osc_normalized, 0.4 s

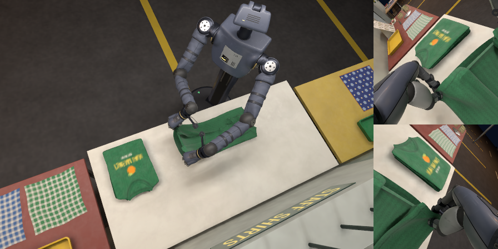R 618 -29 185, -4 1 -100, 88 -48 -4, 1, tips 15 30 124, 21 46 124, 3 47 125, -13 47 122, -28 49 109. L 722 153 183, -3 2 -100, -76 65 4, 0, tips 14 -35 124, 21 -49 125, 8 -49 125, -13 -47 122, -27 -49 109. Base. Camera 1067 207 1584, -34 -13 -93, -59 80 11

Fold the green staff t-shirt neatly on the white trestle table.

[0.003, 0.001, 0.183, 0.000, 0.000, 0.000, 1.00, 0.000, 0.000, 0.000, 0.000, 0.000, 0.000, 0.000, 0.000, 0.000, 0.000, 0.000, 0.000, 0.000, 0.000, 0.000, -0.001, -0.001, 0.183, 0.000, 0.000, 0.000, 1.00, 0.000, 0.000, 0.000, 0.000, 0.000, 0.000, 0.000, 0.000, 0.000, 0.000, 0.000, 0.000, 0.000, 0.000, 0.000, 0.000, 0.000, 0.000]
